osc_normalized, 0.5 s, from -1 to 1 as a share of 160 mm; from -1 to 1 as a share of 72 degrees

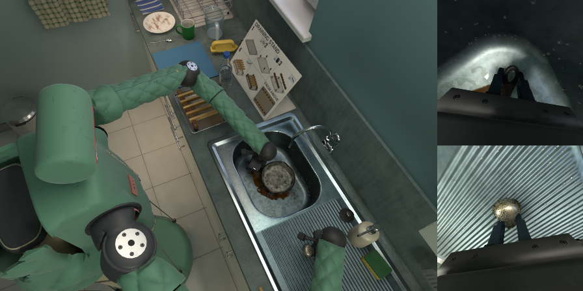R 650 -494 914, 0 0 -100, 59 81 0, 24. L 689 3 753, -18 25 -95, 81 59 0, 27. Base. Camera 215 -485 2140, 25 42 -87, 86 -50 0

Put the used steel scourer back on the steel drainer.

[-0.003, -0.004, -0.086, 0.001, -0.006, 0.002, -0.13, 0.002, 0.001, -0.002, 0.000, 0.000, 0.000, 1.00, 0.000, 0.000, -0.001]
